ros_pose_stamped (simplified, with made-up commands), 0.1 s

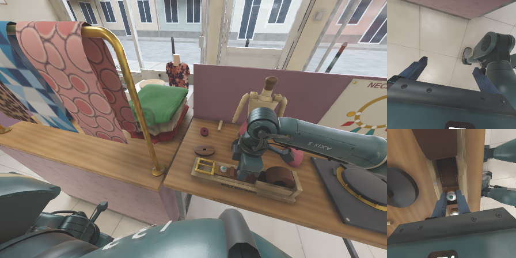R 379 -73 826, 0 -1 -100, -100 -7 0, 24. L 105 340 607, -1 0 -100, -1 -100 0, 110. Base. Camera 111 22 1220, 73 19 -65, 26 -97 0
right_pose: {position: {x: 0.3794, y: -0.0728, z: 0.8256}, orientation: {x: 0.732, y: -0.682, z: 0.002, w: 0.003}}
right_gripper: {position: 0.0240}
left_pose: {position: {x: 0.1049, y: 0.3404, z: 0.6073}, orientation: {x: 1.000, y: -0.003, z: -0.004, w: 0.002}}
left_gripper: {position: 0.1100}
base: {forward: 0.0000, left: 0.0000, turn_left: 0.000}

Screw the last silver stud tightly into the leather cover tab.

right_pose: {position: {x: 0.3795, y: -0.0730, z: 0.8256}, orientation: {x: 0.767, y: -0.642, z: 0.001, w: 0.003}}
right_gripper: {position: 0.0000}
left_pose: {position: {x: 0.1048, y: 0.3403, z: 0.6074}, orientation: {x: 1.000, y: -0.003, z: -0.004, w: 0.001}}
base: {forward: 0.0000, left: -0.0001, turn_left: 0.000}
